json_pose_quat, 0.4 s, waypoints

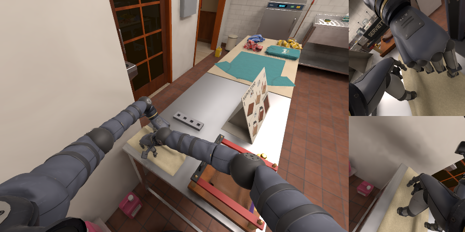R 481 245 34, 0 0 -100, 37 93 0, 47, tips 15 4 124, 15 89 126, 7 43 74, -10 40 66, -22 39 60. L 577 206 33, -1 -2 -100, 37 93 -2, 47, tips 15 -4 124, 15 -89 125, 6 -43 74, -10 -40 66, -22 -39 59. Base. Head 14 45. Camera 129 20 688, 69 17 -71, 24 -97 0
{"right": {"position": [0.481, 0.245, 0.034], "rotation": [0.000, -0.191, -0.982, -0.002], "gripper": 0.047, "thumb": [0.015, 0.004, 0.124], "index": [0.015, 0.089, 0.126], "middle": [0.007, 0.043, 0.074], "ring": [-0.010, 0.040, 0.066], "little": [-0.022, 0.039, 0.060]}, "left": {"position": [0.577, 0.206, 0.033], "rotation": [0.003, -0.189, -0.982, 0.011], "gripper": 0.047, "thumb": [0.015, -0.004, 0.124], "index": [0.015, -0.089, 0.125], "middle": [0.006, -0.043, 0.074], "ring": [-0.010, -0.040, 0.066], "little": [-0.022, -0.039, 0.059]}, "base": [0.000, 0.000, 0.000], "head": [0.244, 0.784]}

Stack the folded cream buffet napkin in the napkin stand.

{"right": {"position": [0.481, 0.246, 0.017], "rotation": [-0.001, -0.192, -0.981, -0.005], "gripper": 0.046, "thumb": [0.015, 0.005, 0.124], "middle": [0.007, 0.044, 0.074], "little": [-0.021, 0.039, 0.060]}, "left": {"position": [0.579, 0.205, 0.015], "rotation": [0.002, -0.189, -0.982, 0.010], "gripper": 0.046, "thumb": [0.015, -0.005, 0.124], "middle": [0.006, -0.043, 0.075], "little": [-0.021, -0.039, 0.059]}}
